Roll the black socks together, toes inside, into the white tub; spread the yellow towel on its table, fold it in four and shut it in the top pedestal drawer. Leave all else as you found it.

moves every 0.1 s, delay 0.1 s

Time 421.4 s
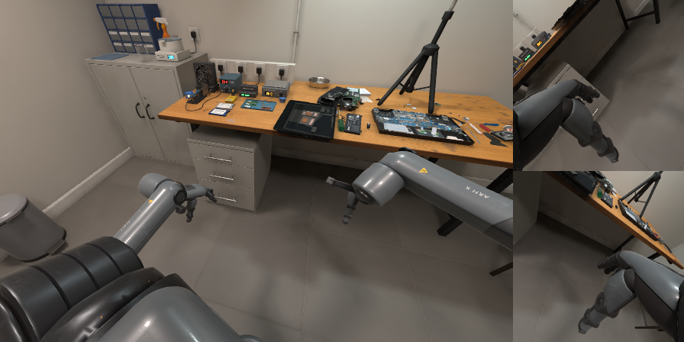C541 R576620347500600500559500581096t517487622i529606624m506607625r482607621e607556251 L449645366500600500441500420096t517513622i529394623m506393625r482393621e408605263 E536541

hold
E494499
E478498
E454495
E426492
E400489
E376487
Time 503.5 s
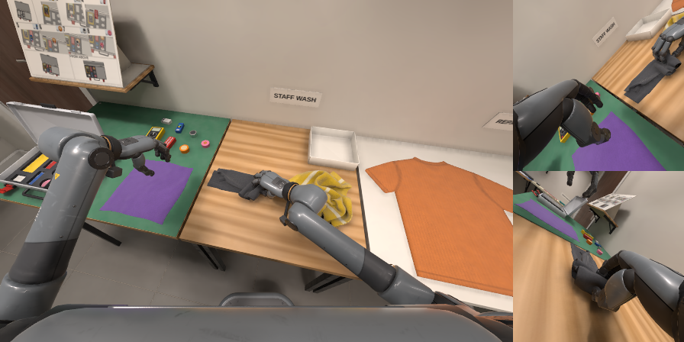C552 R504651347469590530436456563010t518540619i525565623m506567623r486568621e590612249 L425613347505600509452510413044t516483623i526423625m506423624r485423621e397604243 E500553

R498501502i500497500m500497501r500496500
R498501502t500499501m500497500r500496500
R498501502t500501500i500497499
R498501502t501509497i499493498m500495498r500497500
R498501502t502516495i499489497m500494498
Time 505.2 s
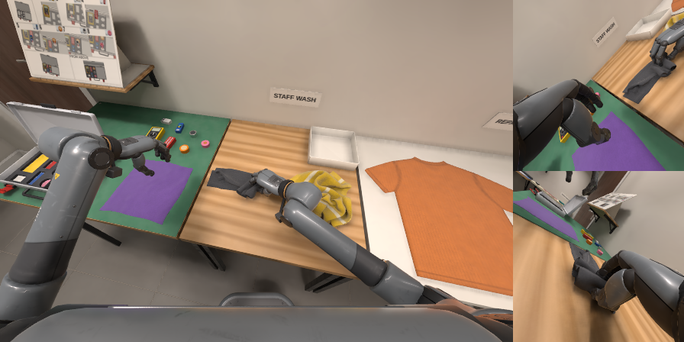C552 R502652350469590531436456563007t518539621i525562624m506563624r486558621e588613251 L425613347505600509452510413044t516483623i526423625m506423624r485423621e397604243 E500553

R498488503493495491500
R497484504491493489500
R496482504490493488500m500489496r500498500
R496482503490492487500
R496483503490492487500i499482493
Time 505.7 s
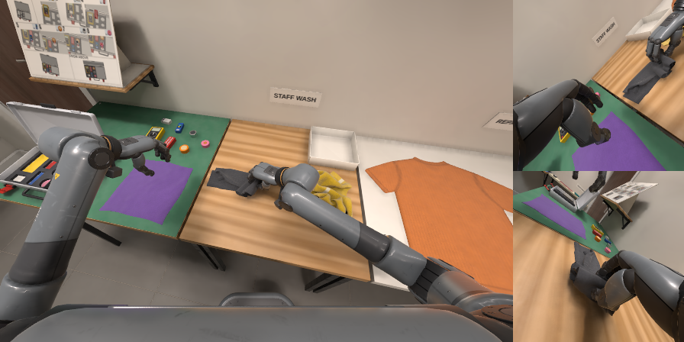C552 R501646350481597516425475561007t518538621i525562624m506562624r486558621e592606266 L425613347505600509452510413044t516483623i526423625m506423624r485423621e397604243 E500553

R494487503491492487500t503526488r500498499
R493491504492492487500
R490496504492491486500
R489499504493490486500i498482493m500490496
R488500504494490487500
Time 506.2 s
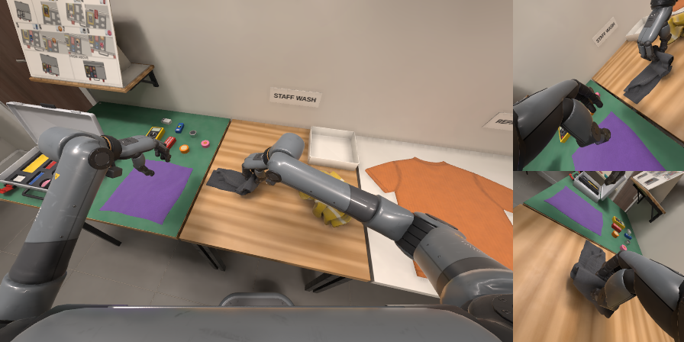C552 R498641352508600497413508548007t518538622i525561624m506561624r487557621e584595289 L425613347504600509452510413044t516483623i526423625m506423624r485423621e397604243 E500553

R488501504494490487500m500490496
R487502504494490486500r500498500
R487503505494491486500m500490496
R485504505494491486500t503528487
R483505506495492486500i499482493
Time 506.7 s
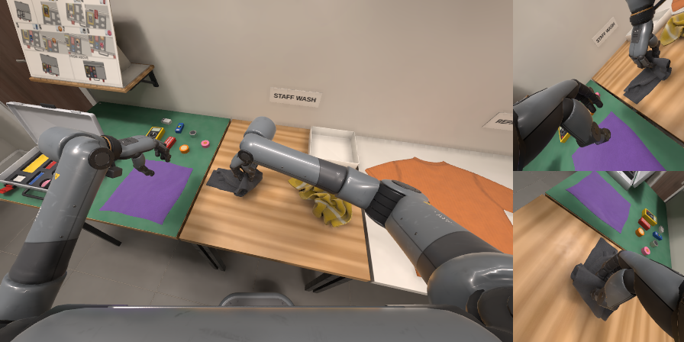C552 R493642354532594490411533531007t518537622i525560624m506560624r487556621e571588300 L425613347504600509452510413044t516483623i526423625m506423624r485423621e397604243 E500553

R481506507496492485500m500490496
R480507507497492485500
R480508507497493486500
R483507507498495488500t502527488i499483494
R490503504499497492500t501524490i499485495m500492497
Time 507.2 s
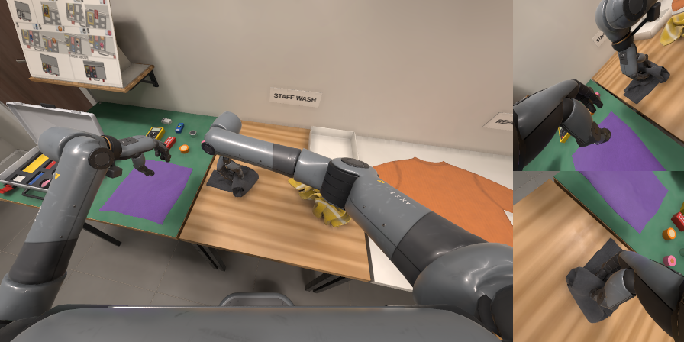C552 R483645358560579489422561513007t519537622i525560624m506560624r487555621e538577307 L425613347504600509452510413044t516483623i526423625m506423624r485423621e397604243 E500553

R498500501t501522491i499486496
Rt500517494i499490497m500495499r500501500
R503499501t499505499i500497499m500499500r500505500
Rt498494500i500504500m500505500r499508500
R500499500t498493500i501505500m500505500r499509499
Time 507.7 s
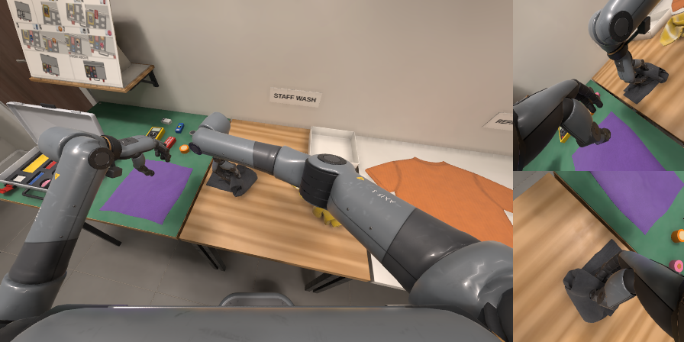C552 R481645359564576490425565512008t518535623i525560625m506560625r487557621e535576307 L425613347504600509452510413044t516483623i526423625m506423624r485423621e397604243 E500553

Rt498493500i500505500m500505500r499506500
Ri500504500m500502500r500502500
Rt500499500i500501500
Rt500498500i500502500m500502500r500503500
Ri500502500
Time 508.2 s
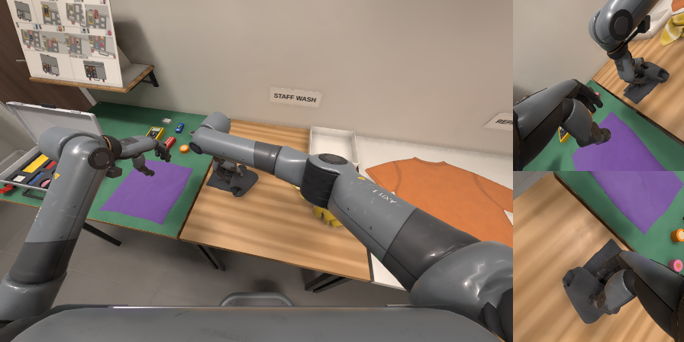C552 R481645359564576490425565512022t516527623i525566625m506565625r486565621e535576307 L425613347505600509452510413044t516483623i526423625m506423624r485423621e397604243 E500553

R500499500t500498500i500503500m500503500r500504500
Rt500496500i500504500m500504500r500504500
R501499500
hold
R498499500i500501500m500501500r500501500
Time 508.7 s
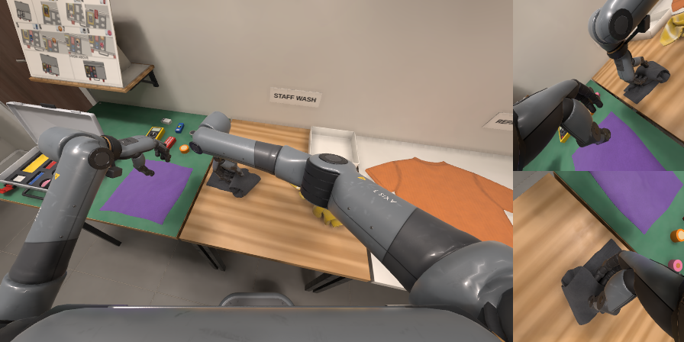C552 R482645359564576490425565512030t516524623i526570625m506570625r485570621e536576307 L425613347505600509452510413044t516483623i526423625m506423624r485423621e397604243 E500553

R488495501500500501500
R480491502500500503500t501497500i500502500m500503500r500502500e483486501
R483488502501500508500t501496500i500504500m500504500r500504500e506489506
R492485502503500514500t500497500i500502500m500502500r500502500e532502509
R502484501503500518500t500494500i501506500m500505500r499506500e546510508
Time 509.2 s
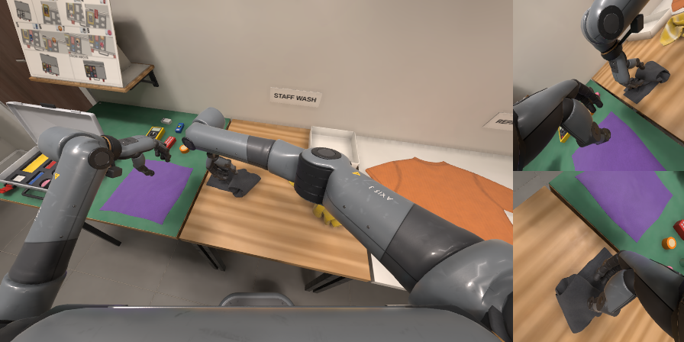C552 R475641360557582491419558512037t517520623i526574625m506574625r485574621e538573309 L425613347505599509452510413044t516483623i526423625m506423624r485423621e398604243 E500553

R507485500502500519500t500498500i500502500m500502500r500502500
R508486499502500518500t500493500i501507500m500507500r499507500 L502500500
R506487499503501518500t500498500i500502500m500502500r500502500
R504488499502500517500t500493500i501507500m500507500r499507500 L498500500
R504489499502500515500t500494500m500506500
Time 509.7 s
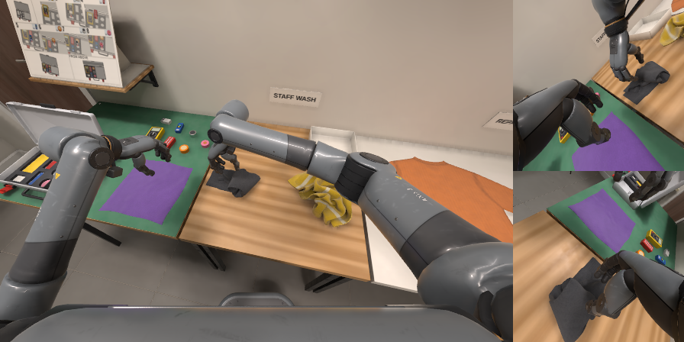C552 R476634360529596496406529515049t517514623i527579625m506579625r484580621e557579308 L425613347505600509452510413044t516483623i526423625m506423624r485423621e397604243 E500553

R503493500501500509500m500505500r500505500
R502498500500500503500i500502500
hold
hold
hold
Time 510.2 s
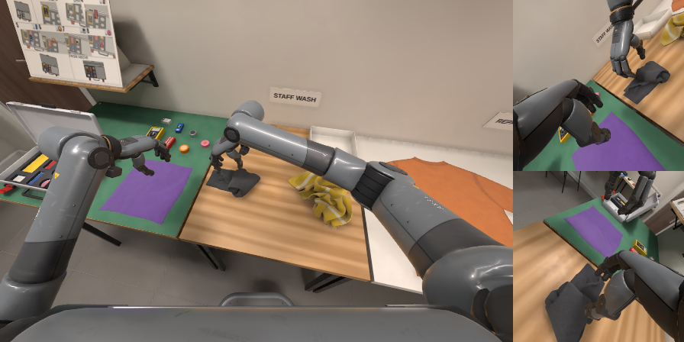C552 R477631359515599498402515515060t517509623i527584625m506585625r484585621e565582306 L425613347505600509452510413044t516483623i526423625m506423624r485423621e397604243 E500553

hold
hold
R500500499
hold
hold
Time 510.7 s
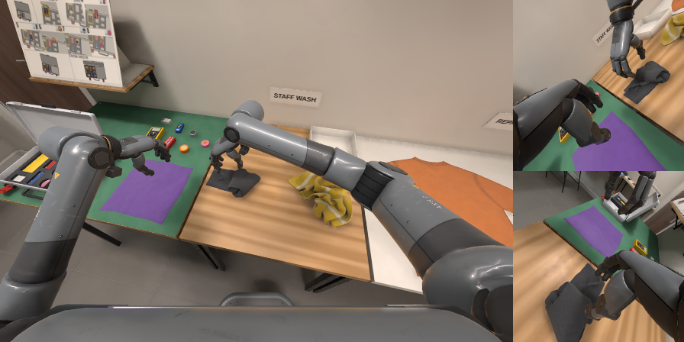C552 R477631359515599498402515515060t517509623i527584625m506585625r484585621e565582306 L425613347505600509452510413044t516483623i526423625m506423624r485423621e397604243 E500553

hold
R507502498502503506500i500501500m500501500
R514504495504506512500t500499500r500501500
R519505493505508515500i500501500m500501500
R519505493505508516500t500498500i500501500m500501500r500502500 L502499499
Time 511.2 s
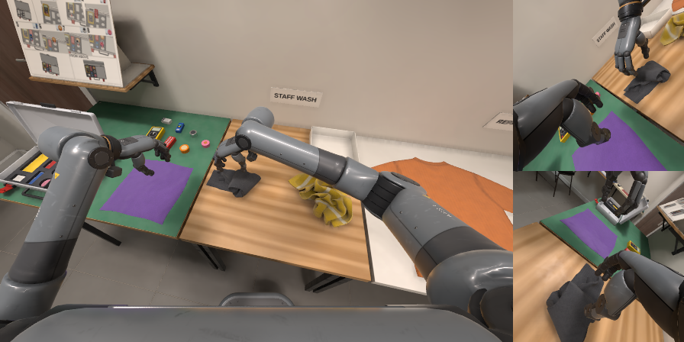C552 R480632358503600501402503521061t517508623i527585625m506585625r484585621e571586302 L425613347505600509452510413044t516483623i526423625m506423624r485423621e397604243 E500553

R518506493505508515500t500499500i500501500m500501500
R517507493505508515500t500499500i500502500m500501500
R518507493505508515500t500499500i500501500m500501500
R518507492505508515500i500501500m500502500r500501500
R518508493505508515500t500499500i500501500m500501500
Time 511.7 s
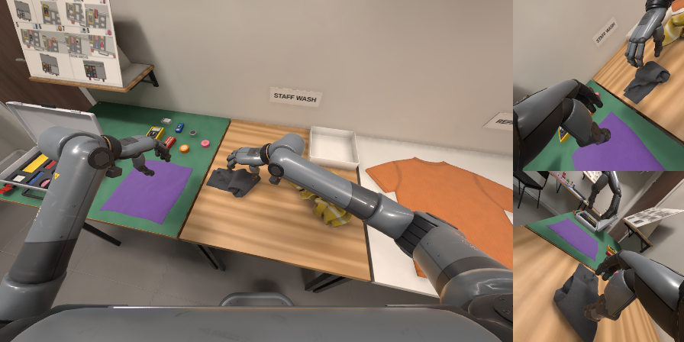C552 R490635354473595514412470536064t517507623i527587625m506587625r484587621e590599280 L425613347505600509452510413044t516483623i526423625m506423624r485423621e397604243 E500553

R516512494505507515500t500499500m500501500
R511518495503506512500
R506524498502504507500
R500526501501502503500
R497524502t500502500i500497500m500497500r500498500
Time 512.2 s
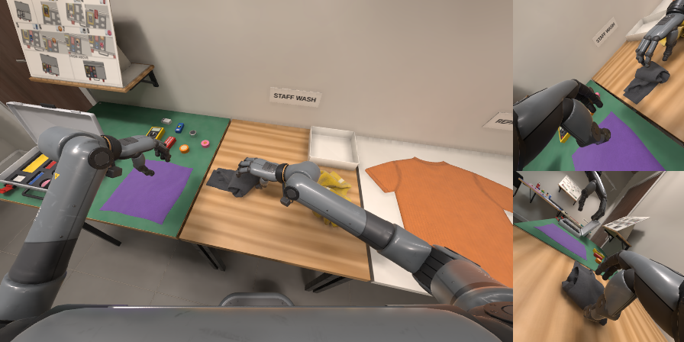C552 R494644352458588523422453541065t516506623i527588625m506588625r484588621e594604269 L425613347505600509452510413044t516483623i526423625m506423624r485423621e397604243 E500553

R497515502t501506500m500498500
R497506501500500500500t500503500i500498500m500498500
R497505500t500502500r500495500
R497504501t501509500i500494500m500496500r501493500
R497505502t501519498i499488499m500493499
